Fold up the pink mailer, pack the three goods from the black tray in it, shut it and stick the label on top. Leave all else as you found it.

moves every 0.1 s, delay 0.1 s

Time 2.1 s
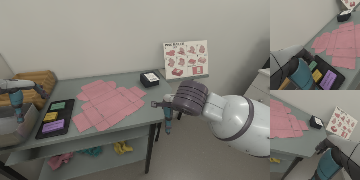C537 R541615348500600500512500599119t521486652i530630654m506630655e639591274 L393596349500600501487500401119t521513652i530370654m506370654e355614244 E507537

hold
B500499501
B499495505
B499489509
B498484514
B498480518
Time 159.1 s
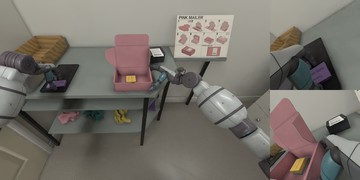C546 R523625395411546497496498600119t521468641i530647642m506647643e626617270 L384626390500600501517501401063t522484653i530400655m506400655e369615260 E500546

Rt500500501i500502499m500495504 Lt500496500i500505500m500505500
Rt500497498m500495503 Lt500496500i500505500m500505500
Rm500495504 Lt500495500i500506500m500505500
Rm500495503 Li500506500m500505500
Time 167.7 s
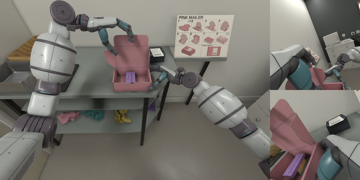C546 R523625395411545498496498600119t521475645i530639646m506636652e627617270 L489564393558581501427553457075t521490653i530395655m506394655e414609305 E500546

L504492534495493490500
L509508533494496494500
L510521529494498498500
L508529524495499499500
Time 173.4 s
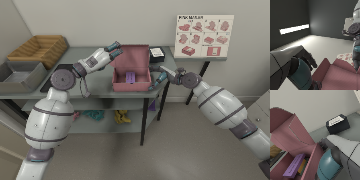C546 R523625395411545498497498600119t521474645i531639647m507635653e627618269 L478577386541529586436576505046t522475653i530409655m506408655e406643254 E500546

L485498494485496490500t500497500e509506493
L485499495485496489500
L485499496485495489500t500495499i500504499m500502499
L484499497485495490500t500488498i500508498m500505499
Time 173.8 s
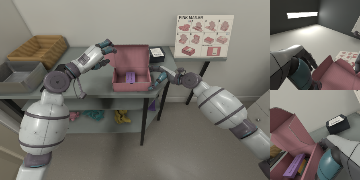C546 R523625395411545498497498600119t521474645i531639647m507635653e627618270 L471577383542542581449584483041t522474653i530412655m506411655e411646251 E500546

L484499498485495490500t500499500i500499500m501500500
Rt500510503i499486505m499487502 L484500499484495490500m500499501
L484501500484495490500
L484501500485495490500e514502506
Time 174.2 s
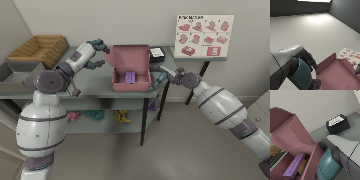C546 R523625395411545498497498600119t521474645i530639647m506635653e627618270 L464578382544554572464584460038t522471653i530413654m506412655e416648253 E500546

L484502501485496490500e513502507
L483503503485496490500
L484504505485495490500
L485504506485495491500
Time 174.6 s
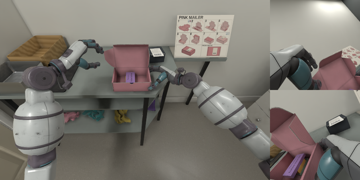C546 R523625395411545498497498600119t522474645i530639647m506635653e627618270 L457579382549562562480577439039t522472653i530412655m506412655e421648256 E500546

L485504507484495491500
L486505508484495490500
L487506510485495490500
L488507511485495490500
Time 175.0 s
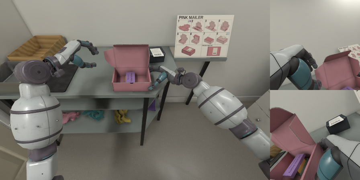C546 R523625395411545498497498600119t522474645i530639647m506635653e627618270 L451582385555567550496562422039t522472653i530412655m506412655e422646262 E500546

L490506513485496490500e489491514
L492507514485496491500e483489513
L492507515485495491500e492490515
L494507515485495490500
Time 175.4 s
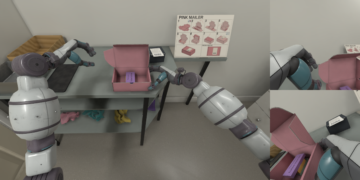C546 R523625395411545498497498600119t522474645i530639647m506635653e627618270 L448585390562569538509542410039t522472653i530412655m506412655e419642268 E500546

Rt498510503i501486505 L497506516485495490500
L499506517485495491500
L500506517485495491500
L501506516484495490500
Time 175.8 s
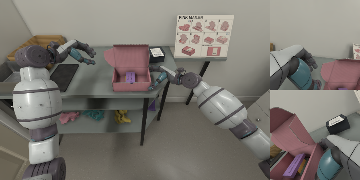C546 R523625395411545498497498600119t522474645i530639647m506635653e627618270 L447588397570566527520518404039t522472653i530412655m506412655e422638277 E500546

L503506516485495490500e503489518
L504505516485495490500e491487515
L504505516485495491500e492487515
L505505516485496491500
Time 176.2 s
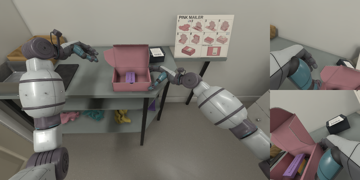C546 R523625395411545498497498600119t522474645i530639647m507635653e626618269 L448590403579559517528491404039t522472653i530412655m506412655e421632284 E500546

L510505519487496491500
L513505520490497493500e504488516
L509503513494498497500e498492509
L502501504e497497502
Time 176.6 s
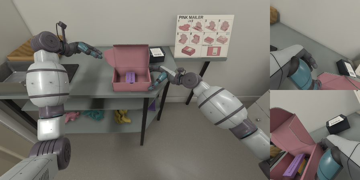C546 R523625395411545498497498600119t522474645i530639647m507635653e626618269 L453592411585552511530470409039t522472653i530412655m506412655e422627291 E500546

hold
hold
hold
hold
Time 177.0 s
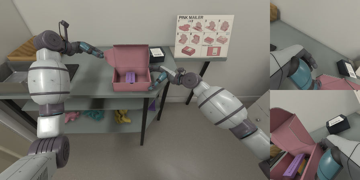C546 R523625395411545498497498600119t522474645i530639647m507635653e627618269 L453592411584552511530470410039t522472653i530412655m506412655e422628290 E500546

L501500501
hold
hold
hold
L511501491499500500500
